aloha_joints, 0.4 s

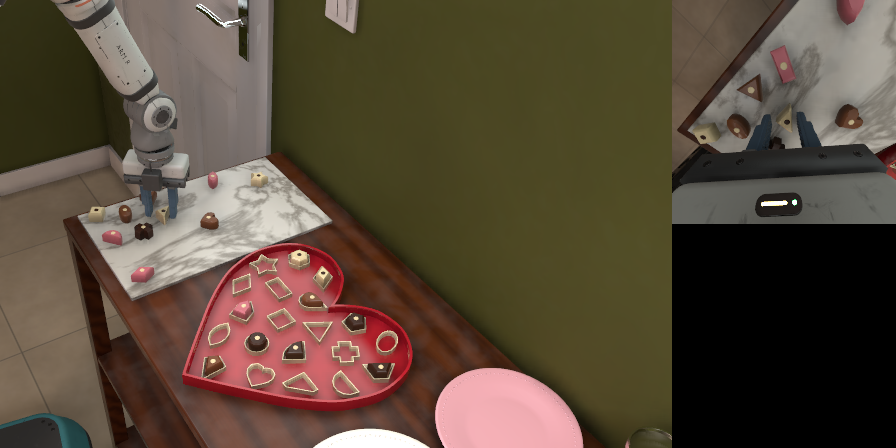R joints -18 35 122 0 23 -44, 479 137 810, 0 0 -100, 89 -46 0, 36. Torso joints 482. Base. Camera 270 -938 1657, 38 68 -63, 90 -43 8
[-0.317, 0.609, 2.131, -0.004, 0.397, -0.769, 0.32, 0.482, 0.000, 0.000, 0.000]

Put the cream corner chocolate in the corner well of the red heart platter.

[-0.317, 0.609, 2.133, -0.004, 0.396, -0.768, 0.19, 0.482, 0.000, 0.000, 0.000]
